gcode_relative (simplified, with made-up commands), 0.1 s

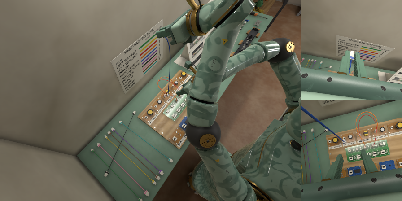R 566 52 289, 49 9 -87, 17 -98 0, 44. L 658 105 582, 83 15 -54, 17 -98 -1, 11. Base. Camera 357 392 869, 40 -28 -87, -66 -75 -6

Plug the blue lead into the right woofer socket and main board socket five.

T2 G91 G1 X0.5 Y-3.0 Z0.1 A0.0 B0.0 C0.0 S0.2
